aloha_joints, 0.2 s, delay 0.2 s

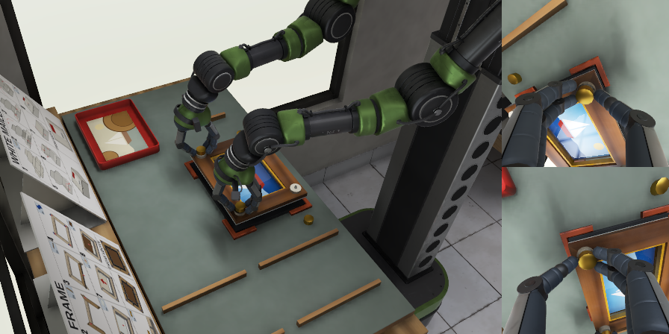R joints -5 19 70 -8 -58 -165, 620 -183 960, -14 2 -99, -98 14 14, 21, tips 0 -19 146, 12 19 147, -12 19 147. L joints -18 25 62 9 -55 164, 620 34 960, -12 7 -99, 85 -51 -14, 23, tips 0 21 146, 12 -20 147, -12 -18 147. Torso joints 835. Base. Camera 1028 716 1886, -38 -60 -71, -87 49 5
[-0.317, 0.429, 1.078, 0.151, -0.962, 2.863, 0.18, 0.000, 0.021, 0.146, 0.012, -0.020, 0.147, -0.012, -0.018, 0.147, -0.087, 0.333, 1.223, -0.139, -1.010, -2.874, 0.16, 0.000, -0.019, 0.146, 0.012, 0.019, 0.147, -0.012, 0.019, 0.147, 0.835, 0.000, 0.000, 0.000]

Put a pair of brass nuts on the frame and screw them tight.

[-0.302, 0.440, 1.063, 0.288, -1.010, 2.582, 0.03, 0.000, 0.015, 0.144, 0.012, -0.015, 0.146, -0.012, -0.012, 0.146, -0.102, 0.342, 1.212, -0.274, -1.059, -2.600, 0.01, 0.000, -0.010, 0.143, 0.012, 0.011, 0.145, -0.012, 0.013, 0.145, 0.835, 0.000, 0.000, 0.000]
